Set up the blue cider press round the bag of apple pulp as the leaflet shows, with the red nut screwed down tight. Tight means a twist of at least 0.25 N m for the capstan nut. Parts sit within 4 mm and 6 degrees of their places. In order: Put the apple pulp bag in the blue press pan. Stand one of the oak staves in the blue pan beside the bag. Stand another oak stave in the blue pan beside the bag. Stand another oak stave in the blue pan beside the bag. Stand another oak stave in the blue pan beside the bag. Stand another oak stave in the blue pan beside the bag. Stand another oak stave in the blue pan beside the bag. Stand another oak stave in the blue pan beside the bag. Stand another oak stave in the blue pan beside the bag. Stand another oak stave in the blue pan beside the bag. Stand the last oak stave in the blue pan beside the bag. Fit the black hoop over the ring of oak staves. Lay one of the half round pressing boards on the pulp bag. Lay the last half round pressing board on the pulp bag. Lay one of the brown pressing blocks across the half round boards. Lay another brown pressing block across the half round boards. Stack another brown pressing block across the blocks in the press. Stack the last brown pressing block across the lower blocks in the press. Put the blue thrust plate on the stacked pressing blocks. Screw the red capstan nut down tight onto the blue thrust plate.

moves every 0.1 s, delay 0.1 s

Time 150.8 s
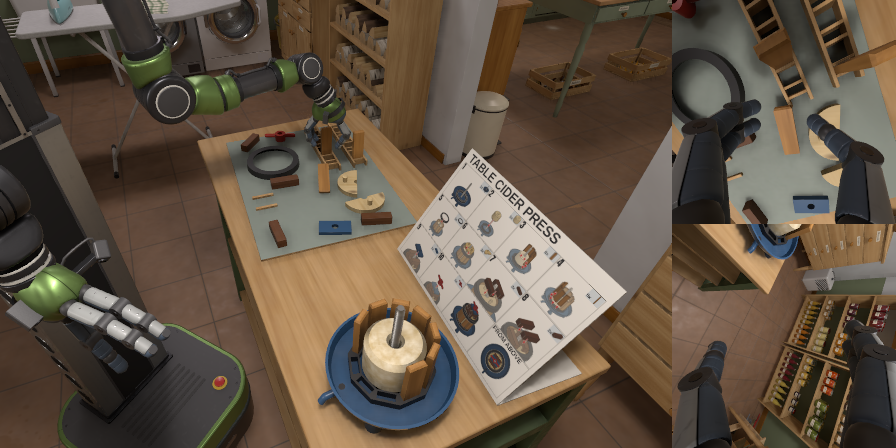C542 R441619325571564471559423476126t500425646i512574647m488574647e337599368 L500666521495599513599507487051t500534646i512467647m488466647e416600464

L494522494489486494500
L497515496495493497500
L498507499
hold
hold
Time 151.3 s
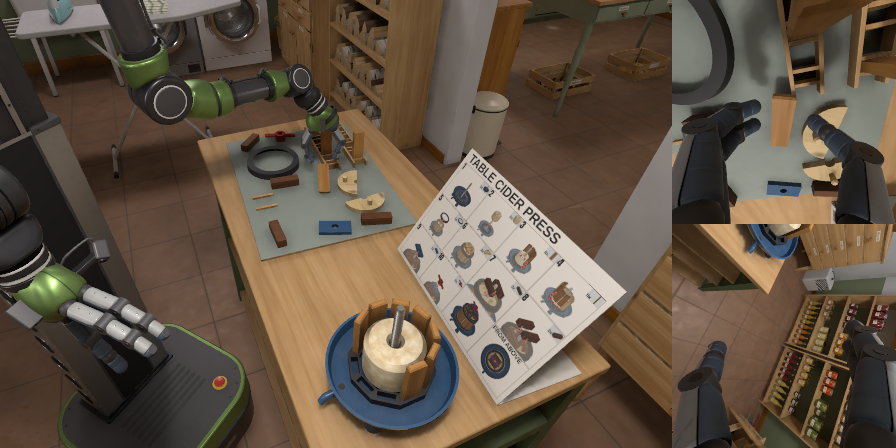C542 R441619325571564471559423476126t500425646i512574647m488574647e337599368 L498673518501600500600499504051t500534646i512467647m488466647e415600463

hold
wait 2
L499506499501501500500
L499512498
L499518498
L499518499
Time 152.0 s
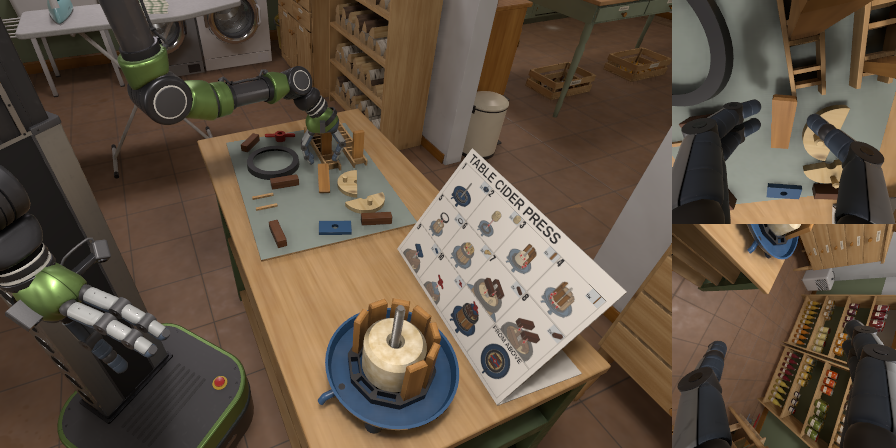C542 R441619325571564471559423476126t500425646i512574647m488574647e337599368 L498675518501600500600499504051t500534646i512467647m488466647e415600463

L499517499
L499514500
L500509500
hold
hold
